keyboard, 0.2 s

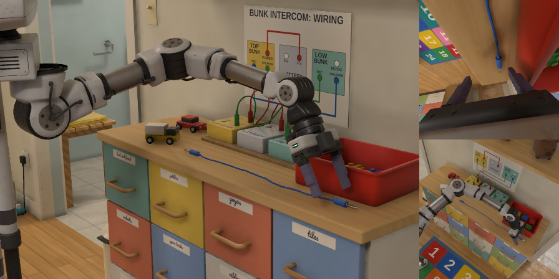R 250 500 1425, 30 87 -39, 79 1 62, 81. Camera 548, -1 26 96, 100 2 0

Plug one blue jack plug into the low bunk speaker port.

> a1 f7 s1 q1
